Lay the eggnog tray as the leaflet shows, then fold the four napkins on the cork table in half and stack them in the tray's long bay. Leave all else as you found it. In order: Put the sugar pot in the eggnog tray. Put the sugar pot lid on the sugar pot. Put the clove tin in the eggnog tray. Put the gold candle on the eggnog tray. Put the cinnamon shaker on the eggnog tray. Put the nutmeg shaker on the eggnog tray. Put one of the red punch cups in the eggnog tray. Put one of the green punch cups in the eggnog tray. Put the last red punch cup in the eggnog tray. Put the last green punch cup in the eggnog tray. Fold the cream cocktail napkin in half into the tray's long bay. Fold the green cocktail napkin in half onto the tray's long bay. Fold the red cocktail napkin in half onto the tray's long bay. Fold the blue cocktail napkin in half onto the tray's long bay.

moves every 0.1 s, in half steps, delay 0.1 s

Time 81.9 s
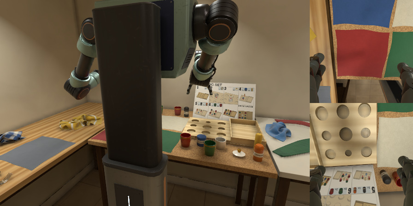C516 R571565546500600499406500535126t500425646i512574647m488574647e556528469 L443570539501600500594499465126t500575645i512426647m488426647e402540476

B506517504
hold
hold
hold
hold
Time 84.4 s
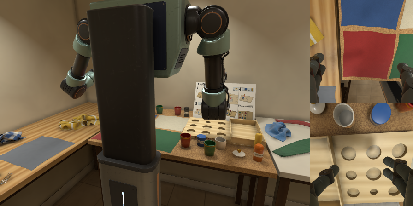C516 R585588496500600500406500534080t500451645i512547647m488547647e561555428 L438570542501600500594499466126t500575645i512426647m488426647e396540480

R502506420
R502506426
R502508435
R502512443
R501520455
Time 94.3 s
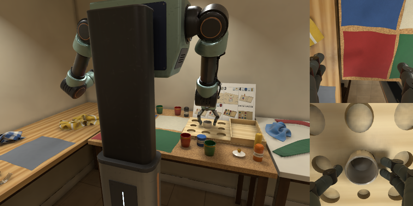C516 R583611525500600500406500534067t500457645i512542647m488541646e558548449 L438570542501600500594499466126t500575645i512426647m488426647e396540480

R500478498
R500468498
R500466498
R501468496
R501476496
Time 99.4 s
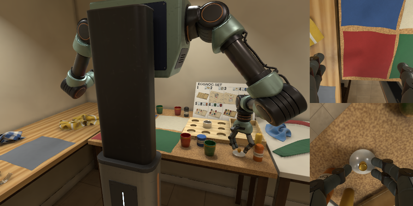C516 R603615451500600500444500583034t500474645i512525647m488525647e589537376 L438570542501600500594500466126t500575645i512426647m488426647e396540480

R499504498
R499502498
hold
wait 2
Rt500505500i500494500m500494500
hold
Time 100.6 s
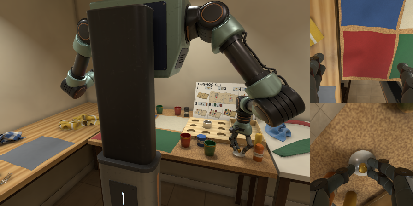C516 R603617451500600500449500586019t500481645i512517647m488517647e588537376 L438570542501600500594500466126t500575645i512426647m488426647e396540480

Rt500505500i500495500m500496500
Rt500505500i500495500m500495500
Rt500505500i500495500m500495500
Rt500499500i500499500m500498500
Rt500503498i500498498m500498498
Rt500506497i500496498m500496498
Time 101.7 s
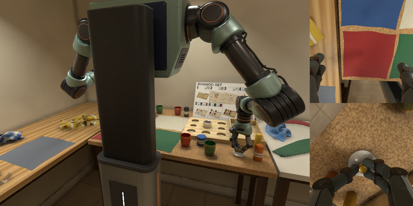C516 R603617451500600500449500586006t500488645i512511647m488511646e588537376 L438570542501600500594500466126t500575645i512426647m488426647e396540480

R500488500
R500478500
R500464498
R500452500
R495442511
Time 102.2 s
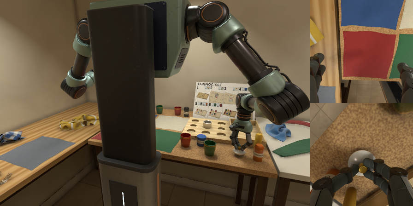C516 R603612451500600500449500586006t500488645i512511647m488511647e591535375 L438570542501600500594500466126t500575645i512426647m488426647e396540480

R489442526
R486454548
R482472564
R480484571
R478490573
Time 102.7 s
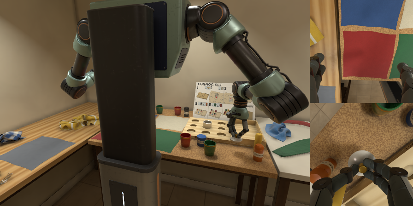C516 R601600461500600500449500586006t500488645i512511647m488511647e592538382 L438570542500600500594500466126t500575645i512426647m488426647e396540480

R478492573
R478492573
R478492573
R478494573
R480494571
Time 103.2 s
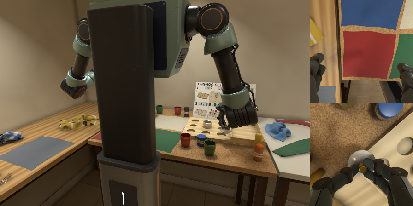C516 R595598482500600500449500586006t500488645i512511647m488511647e575553406 L438570542501600500594500466126t500575645i512426647m488426647e396540480

R480492571
R480492573
R480492573
R480492571
R481492569
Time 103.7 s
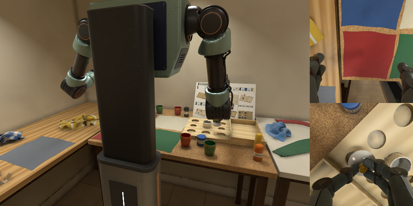C516 R589597502500600499449500586006t500488645i512511647m488511647e564554429 L438570542501600500594500466126t500575645i512426647m488426647e396540480

R482494564
R484494556
R486496548
R488500540
R493508527
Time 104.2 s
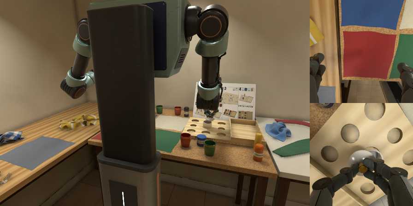C516 R585596519500600499449501586006t500488645i512511647m488511647e558550445 L438570542501600500594499466126t500575645i512426647m488426647e396540480

R496514517
R499516506
R500512500
R500506498
hold
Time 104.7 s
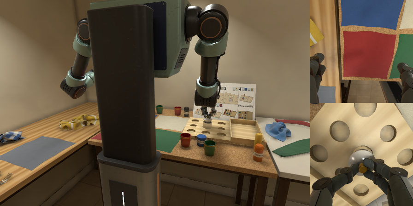C516 R583599524500600500449500586006t500488645i512511647m488511647e558548449 L438570542501600500594499466126t500575645i512426647m488426647e395540480

hold
hold
R500502498
R501508496
R501510496
R500508498
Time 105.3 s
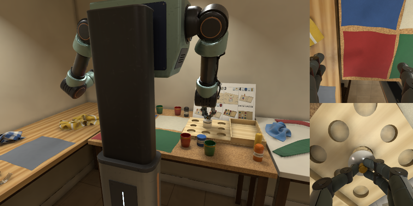C516 R583601524500600500449500586006t500488645i512511647m488511647e558548449 L438570542501600500594499466126t500575645i512426647m488426647e395540480

R500508498
R500506498
R501504496
hold
hold
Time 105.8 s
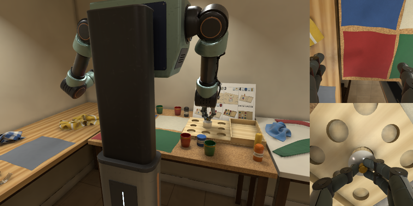C516 R583603524500600500449500586006t500488645i512511647m488511647e558548449 L438570542501600500594499466126t500575645i512426647m488426647e396540480

R500498498
Rt500503499i500497499
Rt500501500i500499500m500499500
Rt500499500i500501500m500501500
Rt500498500i500502500m500502500
Rt500497500i500504500m500504500
Rt500496500i500505500m500505500
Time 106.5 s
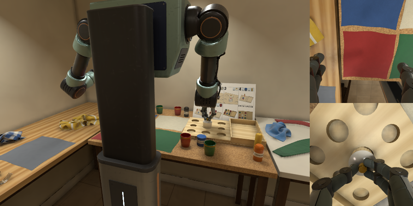C516 R583603524500600500449500586009t500486646i512512647m488512647e558548449 L438570542501600500594499466126t500575645i512426647m488426647e396540480

Rt500488500i500513500m500513500
Rt500481500i500519500m500520500
Rt500475500i500523500m500525500
Ri500520500m500520500
Rt500488500
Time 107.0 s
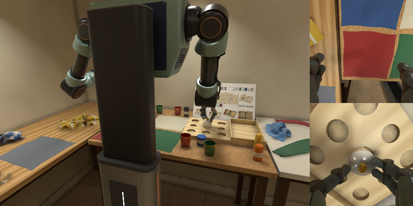C516 R583603524500600500449500586045t500468646i512530647m488530647e558548449 L438570542501600500594499466126t500575645i512426647m488426647e396540480

hold
hold
hold
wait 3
R500492498
R500484498
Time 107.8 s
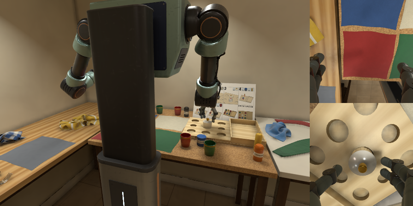C516 R583603524500600500449500586069t500456646i512542647m488542647e558548449 L438570542501600500594499466126t500575645i512426647m488426647e396540480

R500474498
R500470498
R500470498
R500474498
R500482498
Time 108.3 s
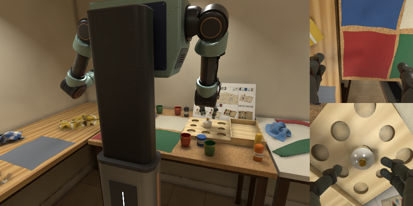C516 R583596524500600500449500586069t500456646i512542647m488542647e558548449 L438570542501600500594499466126t500575645i512426647m488426647e396540480

hold
hold
hold
R497500489
R491500477
R486500464500498500500
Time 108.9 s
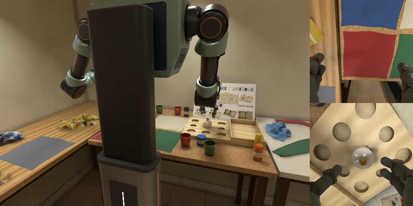C516 R583595523500600500449500586069t500456646i512542647m488542647e557548449 L438570542501600500594499466126t500575645i512426647m488426647e396540480

R483500454
R477500445501496502500
R472502437501494502500
R470502431501494502500
R470502429500494502500
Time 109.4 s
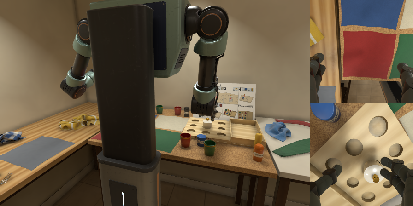C516 R577596509499600501446499584069t500456646i512542647m488542647e552553437 L438570542501600500594499466126t500575645i512426647m488426647e395540480

R470502429500492502500
R470502429501492504500
R470502429501494504500
R471504427500494502500
R471510433
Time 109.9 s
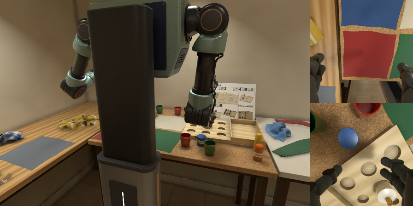C516 R568596490496600502441496580069t500456646i512542647m488542647e543557419 L438570542501600500594499466126t500575645i512426647m488426647e396540480

R474520440500498500500
R482536458
R491548477
R499550489
R501544496
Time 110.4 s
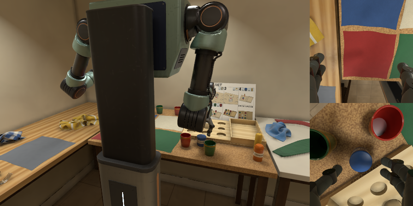C516 R563605479496600501439497579069t500456646i512542647m488542647e535556405 L437570542501600500594499466126t500575645i512426647m488426647e396540480

R502536499
R500528498
R500520498
R500514498
hold
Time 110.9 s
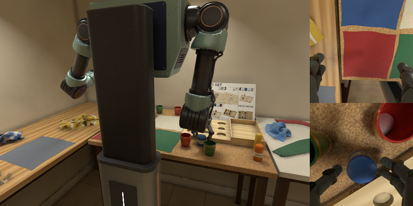C516 R563614479496600501439497579069t500456646i512542647m488542647e536556404 L438570542501600500594499466126t500575645i512426647m488426647e396540480

hold
hold
Rt500505500i500495500m500495500
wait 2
Rt500505500i500495500m500495500
R500500498t500505500i500495500m500495500
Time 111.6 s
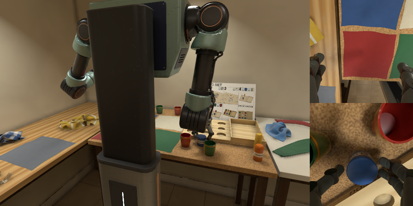C516 R563614479496600501439497579061t500460646i512538647m488538647e536556404 L438570542501600500594499466126t500575645i512426647m488426647e396540480

Rt500505500i500495500m500495500
Rt500505500i500495500m500494500
Rt500506500i500495500m500494500
Rt500506500i500494500m500494500
Rt500501500i500494500m500494500
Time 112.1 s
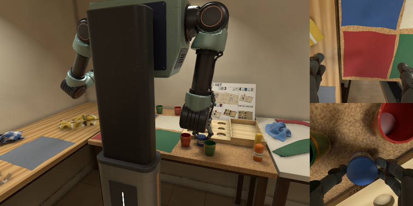C516 R563614479496600501439497579047t500467646i512532647m488531647e536556404 L438570542501600500594499466126t500575645i512426647m488426647e396540480

Rt500503499i500498499m500497499
Rt500507498i500496499m500495499
Rt500512497i500494498m500494498
hold
Ri500493498m500493498
Rm500492498
hold
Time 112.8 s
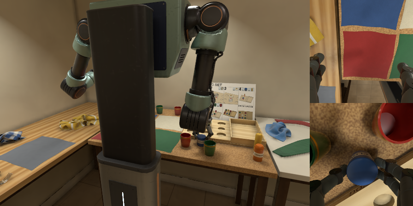C516 R563614479496600501439497579044t500469645i512530646m488529647e536556404 L438570542501600500594499466126t500575645i512426647m488426647e396540480

hold
R500488498
R500476498
R500462498
R502454500
R512460519
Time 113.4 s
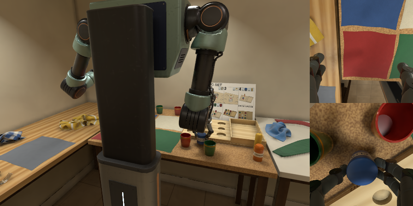C516 R563610479496600502439496579044t500469645i512530646m488529647e536556404 L438570542501600500594499466126t500575645i512426647m488426647e396540480

R521472540
R528484552
R531494557
R531498555
R528498552
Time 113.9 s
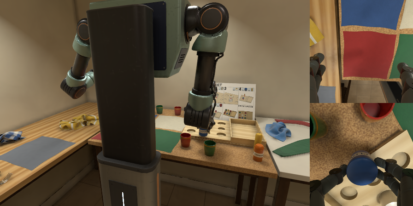C516 R569603490496600501439497579044t500469645i512530646m488529647e543557416 L438570542501600500594499466126t500575645i512426647m488426647e396540480

R526498546
R521498540
R517504531
R514510520
R508512510
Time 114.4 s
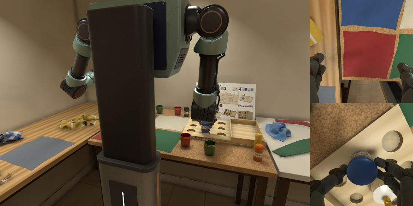C516 R575604502496600501439497579044t500469645i512530646m488529647e550556427 L438570542501600500594499466126t500575645i512426647m488426647e396540480

R501510502
R500506498
hold
hold
hold
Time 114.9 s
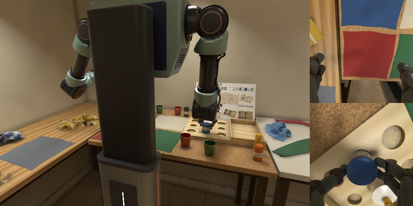C516 R576606504496600501439497579044t500469645i512530646m488529647e551556428 L438570542501600500594499466126t500575645i512426647m488426647e396540480

R500504498
R500510498
R500514498
R500514498
R500512498
R500508498
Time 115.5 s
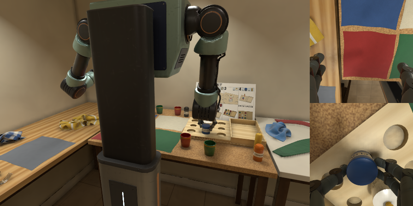C516 R576610504496600501439497579044t500469645i512530646m488529647e551556428 L438570542501600500594499466126t500575645i512426647m488426647e396540480

R499504496
hold
R500498498
hold
Rt500507498i500495499m500494499
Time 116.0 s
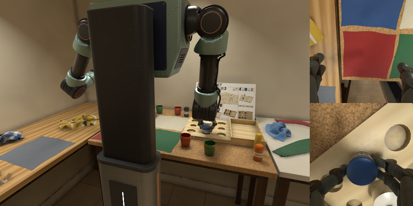C516 R576611504496600501439497579044t500469645i512530646m488529647e551556428 L438570542501600500594499466126t500575645i512426647m488426647e396540480

Rt500503500i500498500m500498500
Rt500499500i500501500m500501500
Rt500498500i500502500m500502500
Rt500497500i500503500m500503500
Rt500496500i500504500m500504500
Rt500494500i500506500m500507500
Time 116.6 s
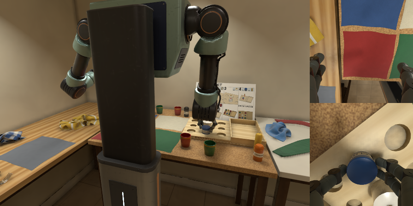C516 R576611504496600501439497579049t500466646i512533647m488532647e551556428 L438570542501600500594499466126t500575645i512426647m488426647e396540480

hold
Rt500497500i500503500
hold
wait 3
R500490498
R500480498
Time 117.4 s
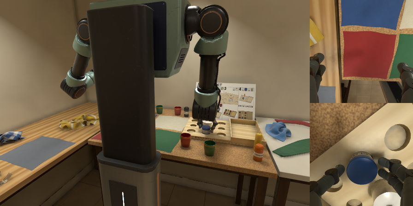C516 R576611504496600501439497579060t500461646i512538647m488538647e551556428 L438570542501600500594499466126t500575645i512426647m488426647e396540480

R500472498
R500466498
R500464498
R500468498
R500482498
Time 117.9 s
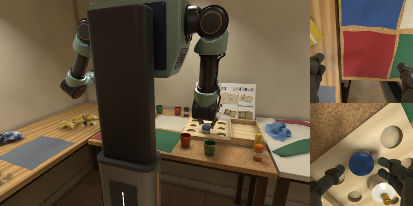C516 R576604504496600502439496579060t500461646i512538647m488538647e551556429 L438570542501600500594499466126t500575645i512426647m488426647e396540480

R500494498
hold
hold
R506494491t500505500i500495500m500495500
R514490485500498500500
R524486477500496500500t500505500i500495500m500495500
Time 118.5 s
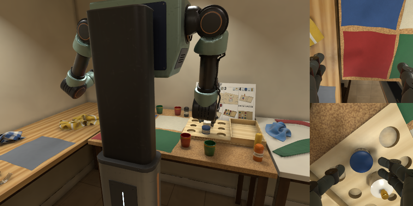C516 R576601503496600501439497579059t500462646i512537647m488538647e552556429 L438570542501600500594499466126t500575645i512426647m488426647e396540480

R533482469500496500500t500501500i500499500m500499500
R541478461500496500500t500505499i500497499m500496499
R549474454500494500500t500502500i500498500m500497500
R554470450499490498500t500504500i500497500
R559468445499488498500t500500501i500500501m500500501
